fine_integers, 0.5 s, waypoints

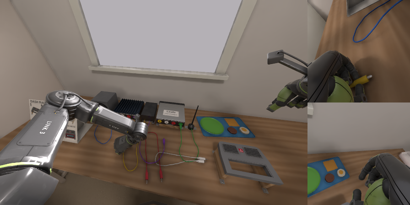R 462 -343 1033, 17 4 -99, 71 -70 9, 10, tips 17 29 107, 17 65 108, 6 43 74, -10 40 66, -22 39 59. L 377 240 706, 14 4 -99, 28 -96 0, 1, tips 18 -34 105, 19 -56 106, 7 -44 72, -10 -40 64, -21 -39 58. Base. Head 11 38. Camera 106 16 1272, 77 15 -61, 19 -98 0
46242,-34267,103341,28530,12107,2624,982,1722,2928,10656,1747,6486,10788,637,4335,7372,-1006,4007,6592,-2168,3888,5925,37657,23979,70650,-30844,-4349,-2217,81,1765,-3428,10511,1862,-5649,10648,661,-4367,7219,-989,-4021,6443,-2097,-3919,5845,0,0,0,1956,6612

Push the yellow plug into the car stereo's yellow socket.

46196,-34207,103380,28529,12108,2629,891,1725,2921,10658,1718,6333,10816,635,4344,7329,-1009,4014,6579,-2117,3921,5937,37644,23967,70657,-30913,-4183,-2339,0,2065,-5526,9263,2265,-3653,9341,664,-4374,6648,-974,-4003,5876,-2026,-3913,5454,-5,-6,1,1948,6613
